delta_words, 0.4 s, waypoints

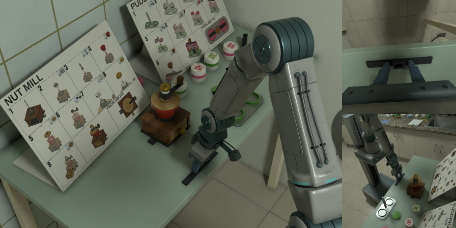R 77 1075 892, -16 98 13, -62 0 -78, 43. Camera 1095, -1 70 72, 100 1 0

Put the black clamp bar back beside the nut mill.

R right 0 close 6
